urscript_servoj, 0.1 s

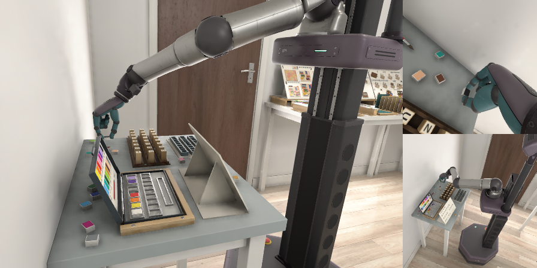R joints 12 111 -79 56 142 59 -82, 595 -382 31, 0 0 -100, 99 -13 0, 6, tips 15 32 124, 15 62 125, 6 43 72, -9 40 63, -22 40 57. Torso joints 850. Base. Camera 774 505 300, -52 -81 -28, -85 53 5
servoj([0.2069, 1.9396, -1.3857, 0.9846, 2.4818, 1.0301, -1.4389])
rq_move(238)
set_thumb([0.015, 0.032, 0.124])
set_index([0.015, 0.062, 0.125])
set_middle([0.006, 0.043, 0.072])
set_ring([-0.009, 0.040, 0.063])
set_little([-0.022, 0.040, 0.057])
set_torso([0.850])
set_base([0.000, 0.000, 0.0000])

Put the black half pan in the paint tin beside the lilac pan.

servoj([0.0148, 1.9153, -1.3332, 1.2126, 2.5334, 1.0811, -1.4438])
rq_move(255)
set_thumb([0.015, 0.035, 0.124])
set_index([0.015, 0.059, 0.125])
set_middle([0.006, 0.044, 0.072])
set_little([-0.021, 0.040, 0.058])
